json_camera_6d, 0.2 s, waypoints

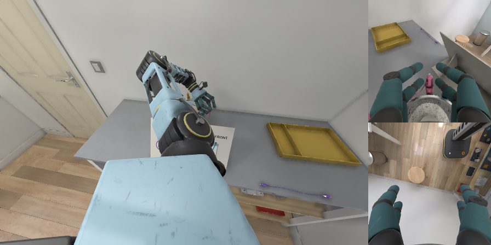R 312 503 -264, 0 69 72, -7 -72 69, 112, tips 19 -66 131, 19 66 131, -19 66 131, -19 -66 131. L 143 -77 683, 61 79 -1, -69 52 -50, 23, tips 19 19 131, 19 -20 131, -19 -19 132, -19 19 132. Base. Head 86 46. Camera 671, 0 -69 -72
{"right": {"position": [0.312, 0.503, -0.264], "rotation": [-0.997, 0.051, -0.050, -0.071, -0.720, 0.690], "gripper": 0.112, "thumb": [0.019, -0.066, 0.131], "index": [0.019, 0.066, 0.131], "middle": [-0.019, 0.066, 0.131], "ring": [-0.019, -0.066, 0.131]}, "left": {"position": [0.143, -0.077, 0.683], "rotation": [0.394, -0.315, -0.864, -0.686, 0.525, -0.504], "gripper": 0.023, "thumb": [0.019, 0.019, 0.131], "index": [0.019, -0.020, 0.131], "middle": [-0.019, -0.019, 0.132], "ring": [-0.019, 0.019, 0.132]}, "base": [0.000, 0.000, 0.000], "head": [1.500, 0.806]}

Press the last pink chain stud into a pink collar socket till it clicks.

{"right": {"position": [0.311, 0.504, -0.265], "rotation": [-0.997, 0.051, -0.050, -0.071, -0.721, 0.690], "gripper": 0.112, "thumb": [0.019, -0.066, 0.131], "index": [0.019, 0.066, 0.131], "middle": [-0.019, 0.066, 0.131], "ring": [-0.019, -0.066, 0.131]}, "left": {"position": [0.143, -0.078, 0.683], "rotation": [0.394, -0.315, -0.864, -0.686, 0.525, -0.504], "gripper": 0.023, "thumb": [0.019, 0.020, 0.131], "index": [0.019, -0.020, 0.131], "middle": [-0.019, -0.020, 0.131], "ring": [-0.019, 0.020, 0.131]}, "base": [0.000, 0.000, 0.000], "head": [1.497, 0.806]}
